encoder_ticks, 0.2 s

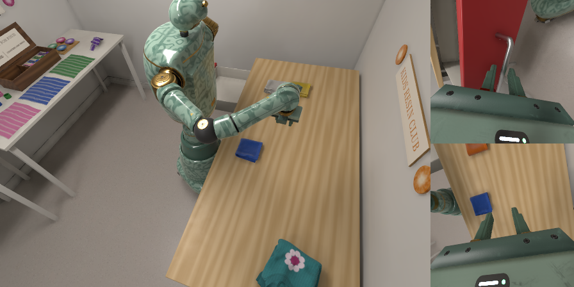R joints 94 40 -74 79 -115 111 100, 549 -195 1156, 3 34 -94, 100 -8 1, 40. L joints -27 44 -107 49 -41 -111 123, -134 446 711, 72 0 -69, -69 -1 -72, 26. Torso joints 389. Base. Camera 562 -883 1894, -27 54 -80, 94 34 -8
3122,2499,1208,2951,735,3312,3181,40,1743,2544,826,2605,1577,786,3446,26,389,0,0,2048

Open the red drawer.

3121,2499,1208,2951,735,3312,3181,40,1741,2544,827,2604,1577,784,3447,26,389,0,0,2048
